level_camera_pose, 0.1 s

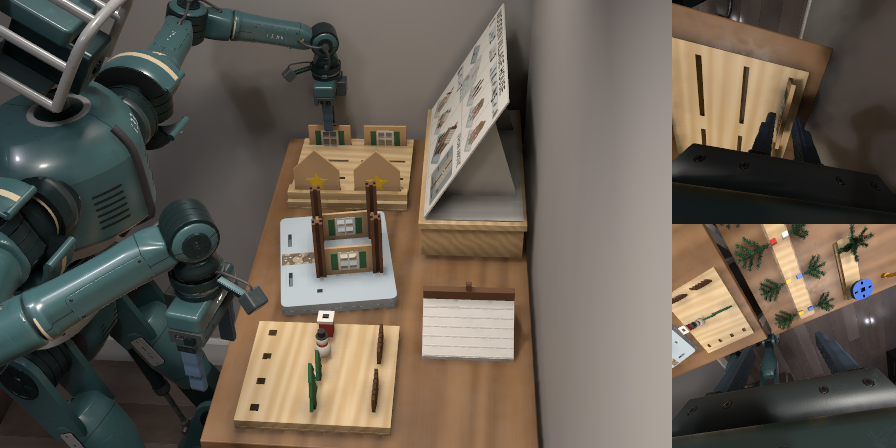R -215 873 887, 0 100 0, -31 0 -95, 84. L -83 1121 1889, 0 100 0, 12 0 99, 24. Base. Camera 1202, -4 60 80, 100 6 0
R446718472500600500469500405084 L479780722500600500512500599024 B500500500

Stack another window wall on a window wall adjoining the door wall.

L479783722500600500512500599024
